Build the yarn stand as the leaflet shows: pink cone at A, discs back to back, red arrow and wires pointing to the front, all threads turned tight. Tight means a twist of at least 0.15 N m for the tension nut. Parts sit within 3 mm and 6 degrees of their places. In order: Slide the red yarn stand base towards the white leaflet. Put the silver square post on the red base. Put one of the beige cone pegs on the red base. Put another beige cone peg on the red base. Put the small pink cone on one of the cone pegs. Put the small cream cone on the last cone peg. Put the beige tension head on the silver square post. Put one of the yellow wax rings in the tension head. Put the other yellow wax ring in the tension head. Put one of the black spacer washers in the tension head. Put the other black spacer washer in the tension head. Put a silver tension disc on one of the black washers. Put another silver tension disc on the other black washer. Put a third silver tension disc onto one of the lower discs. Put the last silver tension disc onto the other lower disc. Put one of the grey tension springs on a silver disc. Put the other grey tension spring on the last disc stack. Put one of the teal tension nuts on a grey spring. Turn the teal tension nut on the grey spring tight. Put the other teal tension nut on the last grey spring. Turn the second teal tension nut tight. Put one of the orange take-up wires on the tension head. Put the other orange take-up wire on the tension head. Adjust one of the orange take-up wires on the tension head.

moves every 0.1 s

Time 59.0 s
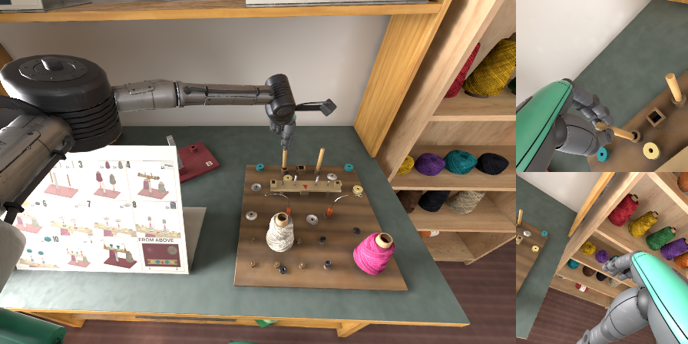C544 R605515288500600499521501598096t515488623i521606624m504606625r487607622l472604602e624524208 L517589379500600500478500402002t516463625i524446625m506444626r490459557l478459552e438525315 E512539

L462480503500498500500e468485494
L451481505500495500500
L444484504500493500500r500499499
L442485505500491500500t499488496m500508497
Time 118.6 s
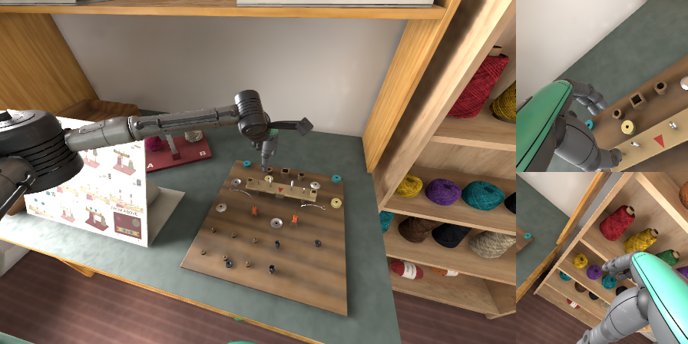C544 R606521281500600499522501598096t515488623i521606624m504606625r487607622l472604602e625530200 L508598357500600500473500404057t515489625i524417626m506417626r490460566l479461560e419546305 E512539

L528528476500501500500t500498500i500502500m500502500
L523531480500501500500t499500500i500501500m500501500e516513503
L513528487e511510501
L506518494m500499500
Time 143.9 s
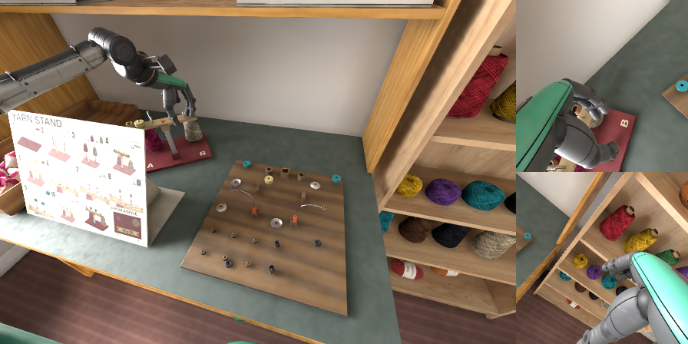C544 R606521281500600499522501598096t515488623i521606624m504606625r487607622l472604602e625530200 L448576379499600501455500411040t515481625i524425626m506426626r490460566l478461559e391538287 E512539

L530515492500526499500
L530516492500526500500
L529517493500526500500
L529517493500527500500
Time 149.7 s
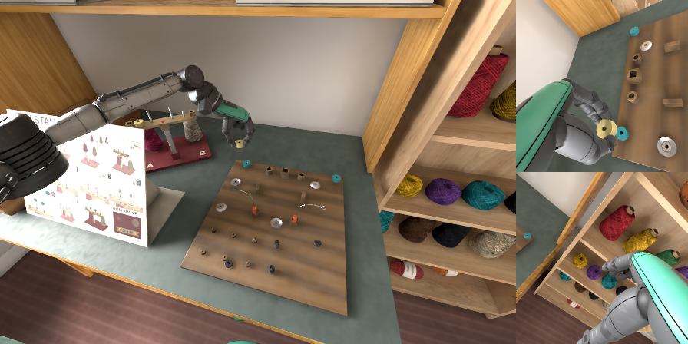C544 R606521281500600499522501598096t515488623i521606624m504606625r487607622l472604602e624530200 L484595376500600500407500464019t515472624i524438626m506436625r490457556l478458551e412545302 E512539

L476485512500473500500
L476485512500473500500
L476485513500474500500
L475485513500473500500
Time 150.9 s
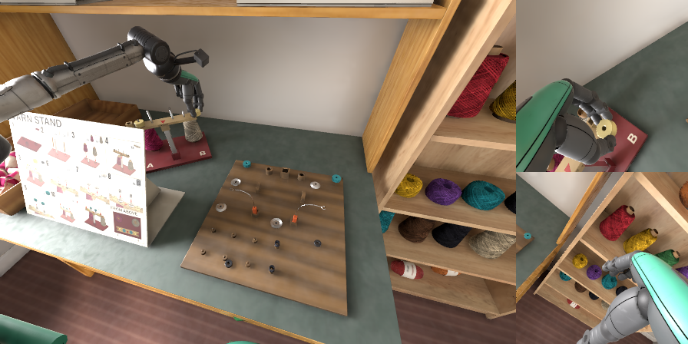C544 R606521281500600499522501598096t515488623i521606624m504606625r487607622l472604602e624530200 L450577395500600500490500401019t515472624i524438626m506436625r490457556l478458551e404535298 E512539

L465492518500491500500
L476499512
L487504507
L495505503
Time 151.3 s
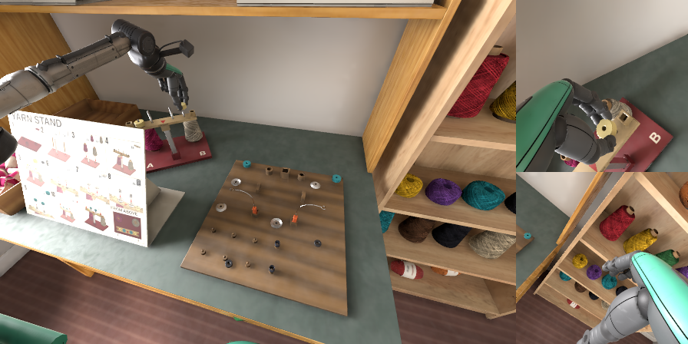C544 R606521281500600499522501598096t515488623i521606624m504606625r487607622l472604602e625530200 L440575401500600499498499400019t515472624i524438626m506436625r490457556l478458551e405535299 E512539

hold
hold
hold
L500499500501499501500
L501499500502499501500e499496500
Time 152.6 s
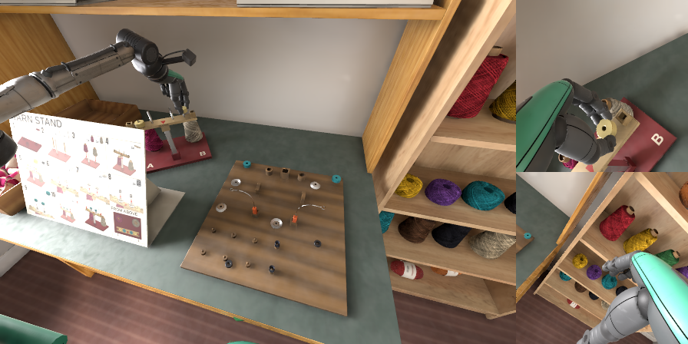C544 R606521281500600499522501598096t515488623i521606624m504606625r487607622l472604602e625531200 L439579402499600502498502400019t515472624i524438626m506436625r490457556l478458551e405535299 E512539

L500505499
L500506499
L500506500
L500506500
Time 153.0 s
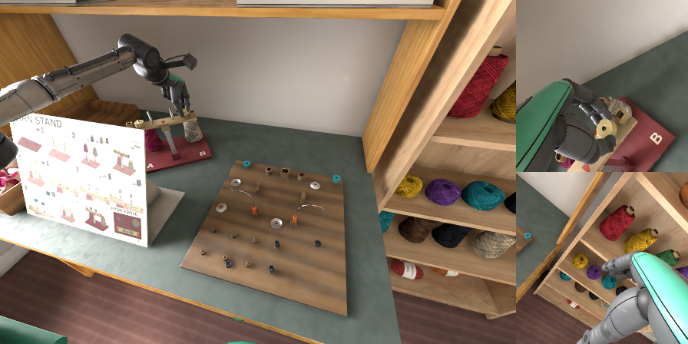C544 R606521281500600499522501598096t515488623i521606624m504606625r487607622l472604602e625531200 L439581402499600502498502400019t515472624i524438626m506436625r490457556l478458551e404536298 E512539

L500506500
L500506500
hold
hold
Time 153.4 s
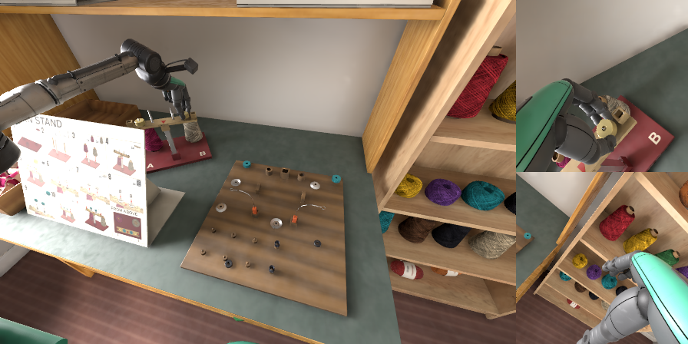C544 R606521281500600499522501598096t515488623i521606624m504606625r487607622l472604602e625531201 L439583402499600502498502400019t516472624i524438626m506436625r490457556l478458551e404537299 E512539

hold
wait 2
L500500499499500499500
L500502499
L500503500
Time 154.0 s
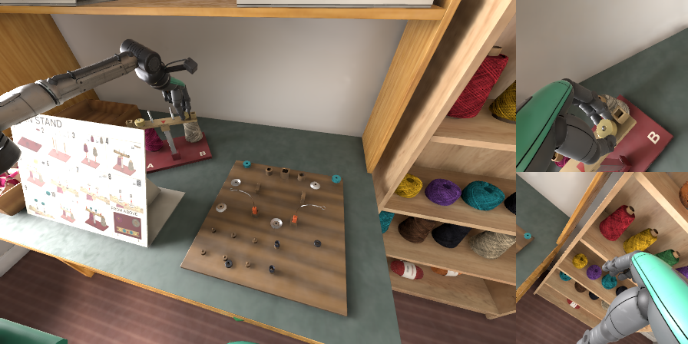C544 R606521281500600499522501598096t515488623i521606624m504606625r487607622l472604602e625531200 L439584401500600501498501400019t516472624i524438626m506436625r490457556l478458551e404537299 E512539

L500503500
hold
hold
hold
Lt501494499i499503499m500503499
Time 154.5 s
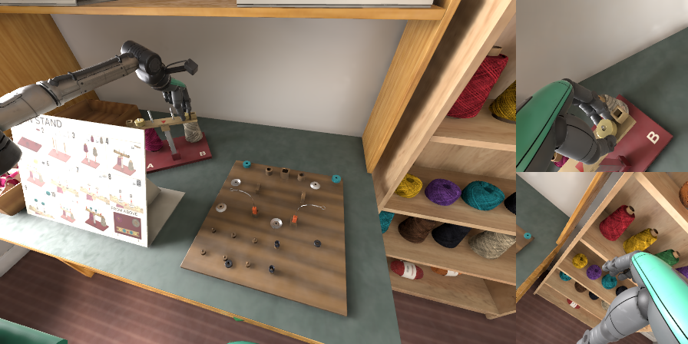C544 R606521281500600499522501598096t515488623i521606624m504606625r487607622l472604602e625531201 L440584402500600501498501400019t516472624i524438626m506436625r490457556l478458551e405537299 E512539

Lt500501500i500501500m500501500
Li500499500m500499500
Lt500501500i500498500m500498500
Lt500501500i500497500m500497500
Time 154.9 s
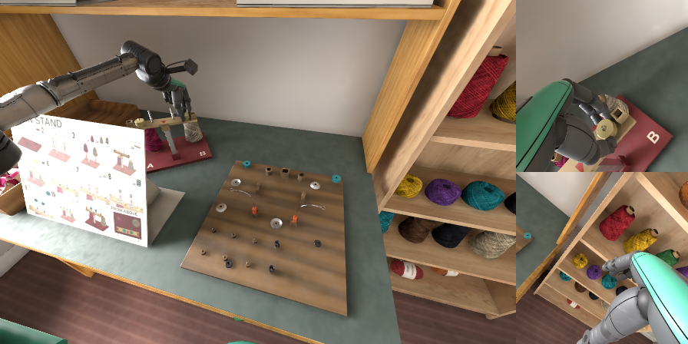C544 R606521281500600499522501598096t515488623i521606624m504606625r487607622l472604602e625531201 L439584401500600501498501400022t516474624i524437626m506436625r490457556l478458551e405537299 E512539

Lt500502500i500497500m500497500
Lt500508500i500490500m500493500r500502504l500501503
Lt500506500i500492500
Lt500503500m500495500r500502507l501502506
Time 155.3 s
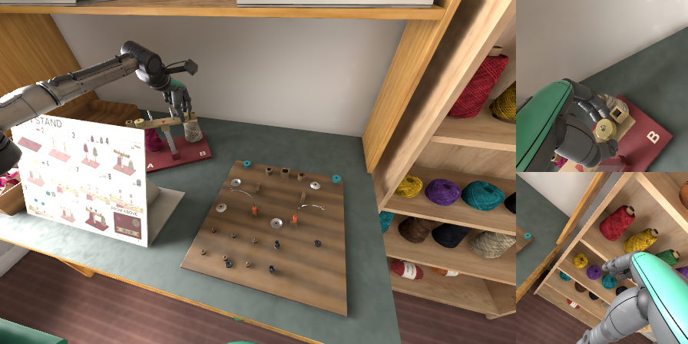C544 R606521281500600499522501598096t515488623i521606624m504606625r487607622l472604602e625531200 L439584401500600501498501400035t516479624i524428626m506429625r490459558l478459553e405537299 E512539

Lr500500504l500501504
Lr500500504l500500503
Lr500500502l500500502
L500497500r500500502
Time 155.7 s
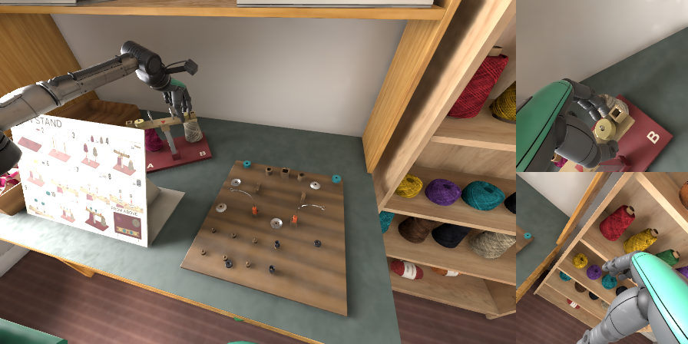C544 R606521281500600499522501598096t515488623i521606624m504606625r487607622l472604602e625531200 L439584401500600501498501400037t516479624i524427626m506427625r490459564l478460558e405537299 E512539

L500493500r500500502
L500487500l501500501
L500480500r500501501
L500478500r500501501
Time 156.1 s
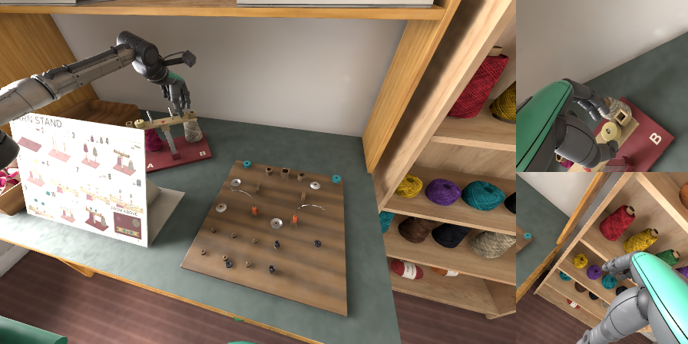C544 R606521281500600499522501598096t515488623i521606624m504606625r487607622l472604602e625531200 L439579402500600501498501400037t516479624i524427626m506427625r490459566l479460559e405536299 E512539

L500482500l500501501
L500489500
hold
hold
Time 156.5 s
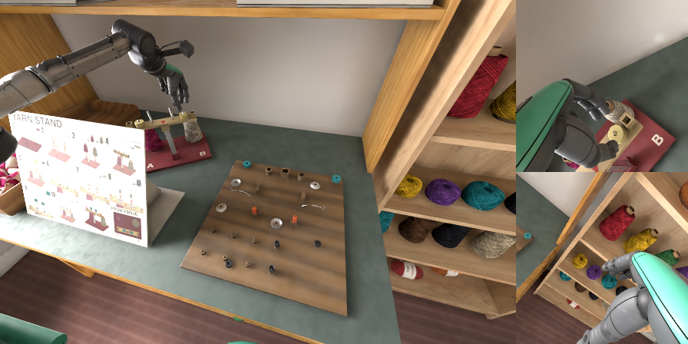C544 R606521281500600499522501598096t515488623i521606624m504606625r487607622l472604602e625531200 L439575402500600501498501400037t516479624i524427626m506427625r490460566l479461560e405534299 E512539

hold
Lt499501500i499498500m500501500
Lt499508501i498490501m499510495
Lt499520501i495479501m499525477
Lt500528500i495473499m499526462
Lt500525497i496479497m499518460
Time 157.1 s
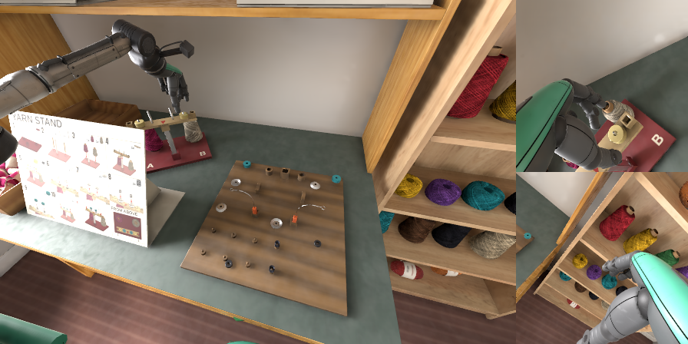C544 R606521281500600499522501598096t515488623i521606624m504606625r487607622l472604602e625531200 L439575402500600501498501400053t515497626i521407627m505450604r490460566l479461560e405535299 E512539

Li497487497m500505473
Lt500507498i498495498m501502487
Li497496499m501501494
Lm501501497
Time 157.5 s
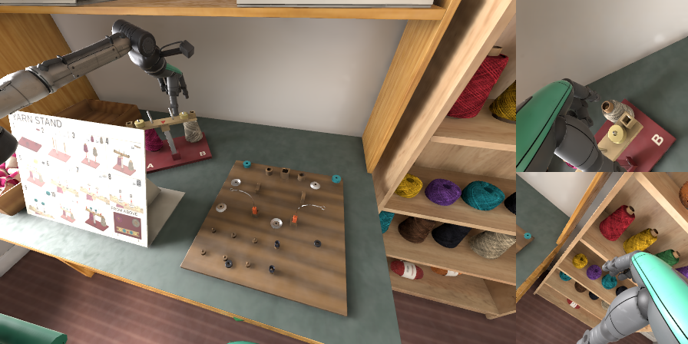C544 R606521281500600499522501598096t515488623i521606624m504606625r487607622l472604602e625531200 L439575402500600501498501400071t515512623i517396624m506457576r490460566l479461560e405535299 E512539

hold
hold
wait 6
L501494497t500496501i499504501
L502489493t500488502i499513502
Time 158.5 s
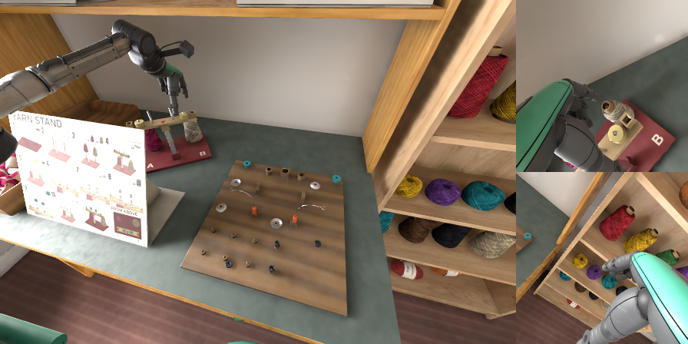C544 R606521281500600499522501598096t515488623i521606624m504606625r487607622l472604602e625531200 L440574401500600501498501400071t515512623i515395624m506457574r490460566l479461560e405534299 E512539

L507484482t501484501i500518497
L512483470t500485496i500514495e482492487
L518484459500499500500t500488491i500511488e477492481
L521488452499498499500t500488483i501511485
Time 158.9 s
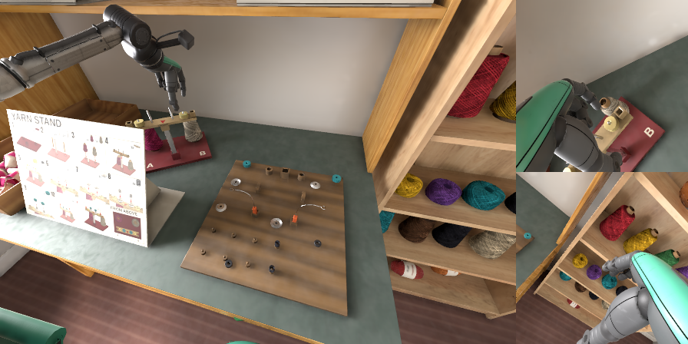C544 R606521281500600499522501598096t515488623i521606624m504606625r487607622l472604602e624530200 L444568391500600501499501400042t515493621i515415619m506457574r490460566l479461560e398532294 E512539

L525492448499496499500t501491486i502511488
L527494448499495499500t501489490i502510494
L529497449499495499500t501489497
L530499450499494499500t501493499i501505500
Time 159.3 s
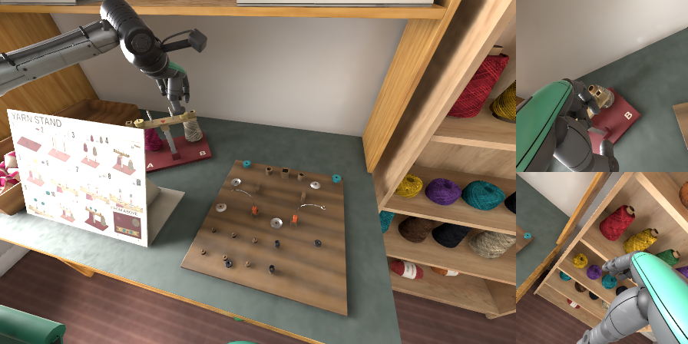C544 R606521281500600499522501598096t515488623i521606624m504606625r487607622l472604602e625530200 L452565373501600502504502400024t516482607i517427607m506457574r490460566l479461560e392531287 E512539

L531501451499493499500t500498500i500503500
L533502452499493499500e502496502
L535504453499493499500t500501500e507495507
L537505454499492499500e513495513
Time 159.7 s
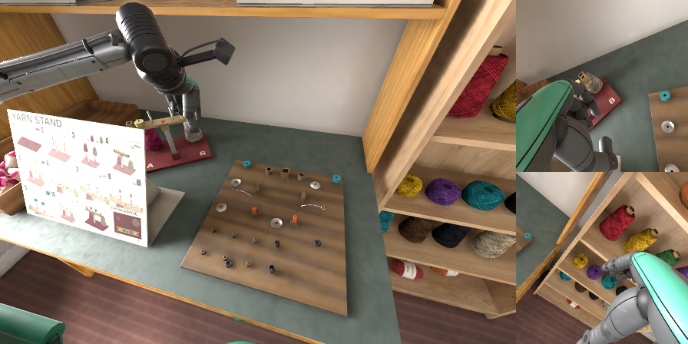C544 R606521281500600499522501598096t515488623i521606624m504606625r487607622l472604602e625530200 L464566354502600502513502401018t517477606i517431607m506457574r490460566l479461560e392530288 E512539

L538507456499491499500t500498499i500503499m500500499r500500499l500499499e519495518
L539508457499491499500t500498500i500500501m500499500r500499500l500499500
L541509459499492499500i500501500r500499500
L542511461499492499500t500499500i500499500r500500501
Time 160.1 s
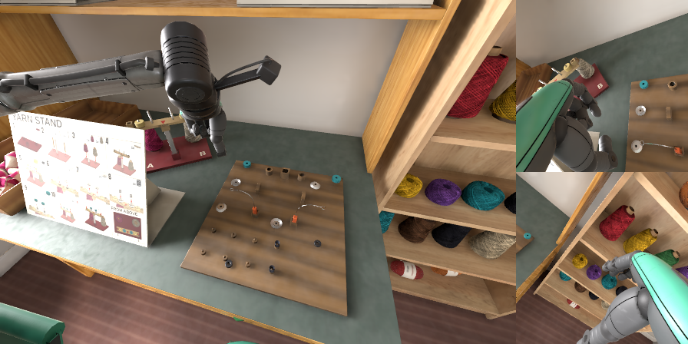C544 R606521281500600499522501598096t515488623i521606624m504606625r487607622l472604602e625530200 L479569336503600503525502403016t517476606i517432608m506456574r490460566l478461559e401529296 E512539

L544513463500491499500i500499500e545492528
L545515465500491499500e551479524
L546517468500492499500e556471520
L546519471499492499500m500501500e560469513
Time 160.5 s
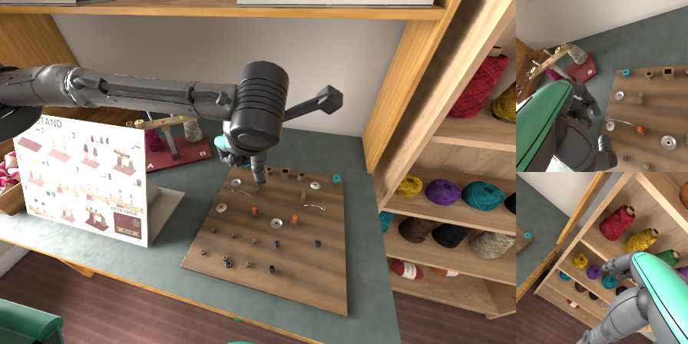C544 R606521281500600500522500598096t515488623i521606624m504606625r487607622l472604602e625531201 L498575320505600504537502407016t517475606i517431608m506456574r490460567l478460560e421523305 E512539

L545525475499492499500e564472508
L545527479500492498500e563483505
L543531483500493498500e559500504
L542535486500493498500e555516503
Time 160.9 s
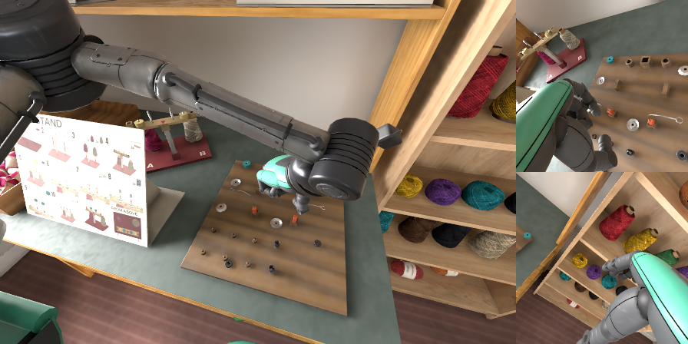C544 R606521281500600499522501598096t515488623i521606624m504606625r487607622l472604602e624530200 L516586311506600504547501412016t517475606i517431608m506457574r490460567l478460560e446516308 E512539

L538540490500494499500e551524501
L535544493500495499500e545529499
L528548496500496499500e536535498
L522551498e528538497
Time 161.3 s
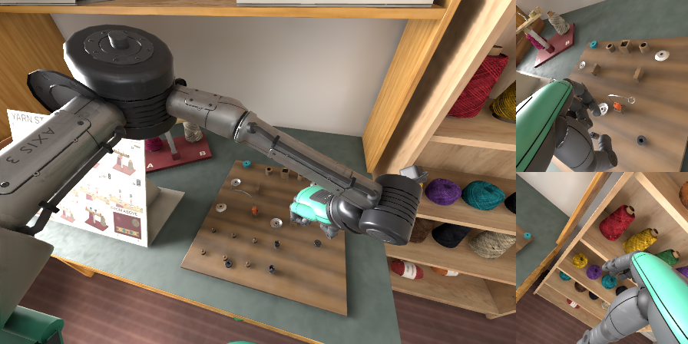C544 R606521281500600499522501598096t515488623i521606624m504606625r487607622l472604602e624530200 L529601307506600504553500415016t517475606i517431608m506457574r490460567l478460560e465527307 E512539

L514549500500499499500e518537497
L509544501e509539498
L504534501e501537499
L501524500e497531499
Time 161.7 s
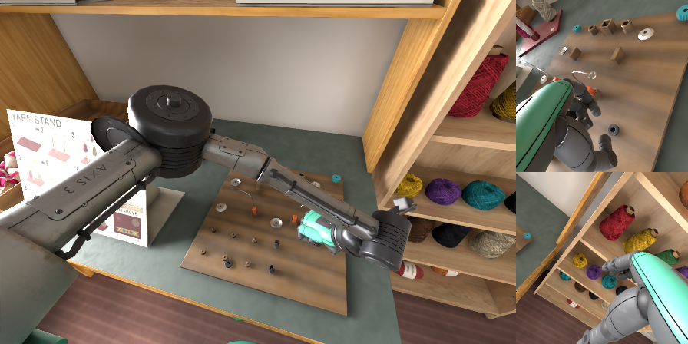C544 R606521281500600499522501598096t515488623i521606624m504606625r487607622l472604602e624530200 L535619307507600504555499417016t517475606i517431608m506457574r490460567l478460560e470542306 E512539

L499511500e496517499
L499504500
hold
hold
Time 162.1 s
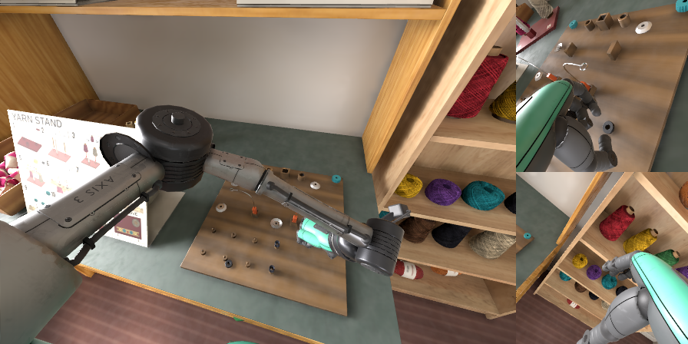C544 R606521281500600499522501598096t515488623i521606624m504606625r487607622l472604602e625530200 L535624307507600504555499416016t517475606i517431608m506457574r490460567l478460560e469547306 E512539

L500504501
L500507502501500500500
L500510502
L500510500e500512498
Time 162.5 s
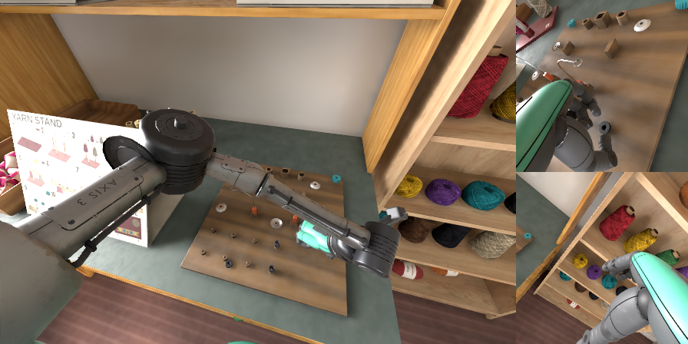C544 R606521281500600499522501598096t515488623i521606624m504606625r487607622l472604602e625530200 L535627308507600505555500416016t517475606i517431608m506457574r490460567l478460560e470548305 E512539

L500507500
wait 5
L500501500
hold
L500501499t500498500i500503500
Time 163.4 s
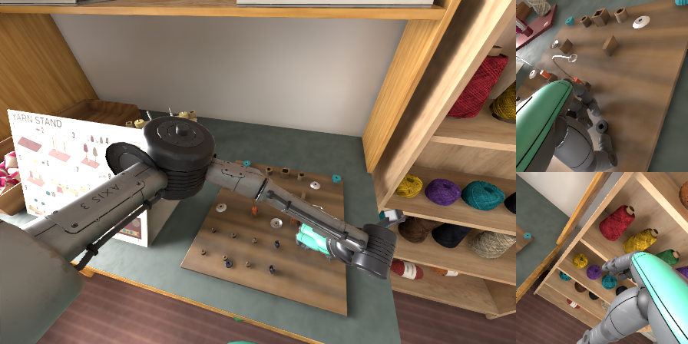C544 R606521281500600499522501598096t515488623i521606624m504606625r487607622l472604602e625530200 L535628308507600505555500416016t517475606i517431607m506457574r490460567l478460560e469550305 E512539

L500501499t501496500i501505500
hold
Lt501496500i501505500
Li500505500
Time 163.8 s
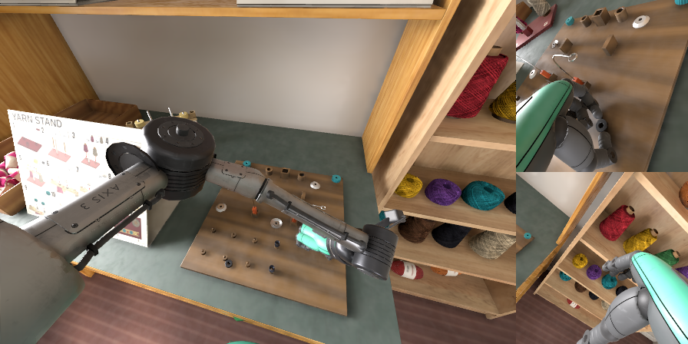C544 R606521281500600499522501598096t515488623i521606624m504606625r487607622l472604602e625530200 L535628308507600505555500416010t517472606i518436607m506457574r490460567l478460560e469551305 E512539

hold
Lt500497500i500505500
Lt500497500i501505500
L500501500t500497500
Lt500500499i500501500r500500499
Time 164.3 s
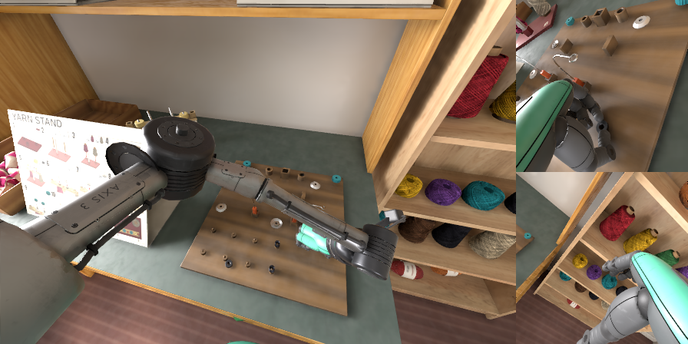C544 R606521281500600499522501598096t515488623i521606624m504606625r487607622l472604602e625530200 L535628308507600505555500416005t518469606i518441608m506457574r490460567l478460560e469551305 E512539

Lt500498498i500503498m500500498r500500497l501500498
Lt500497499m500500497
Lt500496499i501504498m500500497r500500497l501500497
Lm500500497r500500497
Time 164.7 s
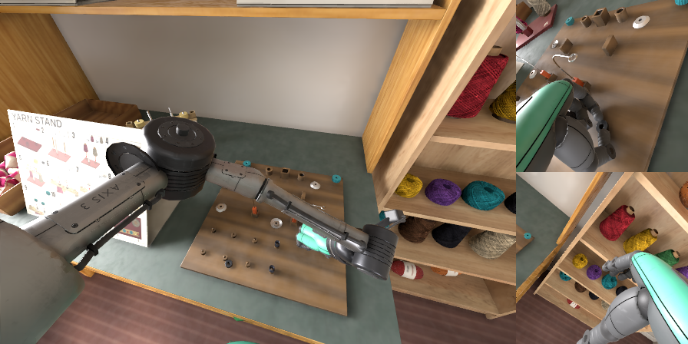C544 R606521281500600499522501598096t515488623i521606624m504606625r487607622l472604602e625530200 L535628308507600505555500416004t518468606i518440608m507457572r490460564l479460558e469551305 E512539

Lm500500497r500500497l500500498
Lt500498499m500500497r500500497l500500498
Lm500500497r500500497l500500498
hold
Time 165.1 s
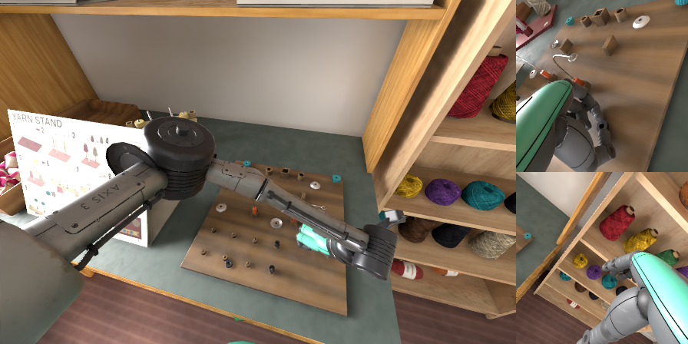C544 R606521281500600499522501598096t515488623i521606624m504606625r487607622l472604602e625530200 L535628308507600505555500416004t518468606i518440608m507457569r490460561l479460555e469551305 E512539

L500497500m500500497r500499498l500499498
L500493500
L500484501
L499474501m500499499r499499499l500499499
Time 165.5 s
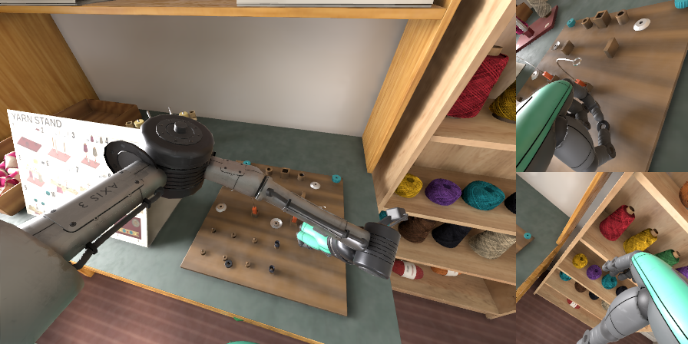C544 R606521281500600499522501598096t515488623i521606624m504606625r487607622l472604602e625530200 L535625308507600505555500416004t518468606i518440608m507457565r491459558l479459553e469549305 E512539

L496461503
L492451505500501500500e486473507
L487445509500503500500e479468508
L482444512500505500500e470467508
